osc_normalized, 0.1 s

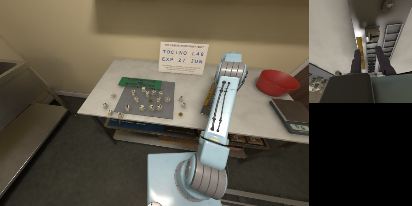R 659 -319 889, 1 0 -100, -47 -88 0, 33. Base. Camera 16 182 1450, 63 -2 -78, -4 -100 0

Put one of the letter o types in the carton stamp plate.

[-0.041, 0.147, 0.006, 0.001, 0.006, 0.082, 0.09, 0.000, 0.000, 0.000]
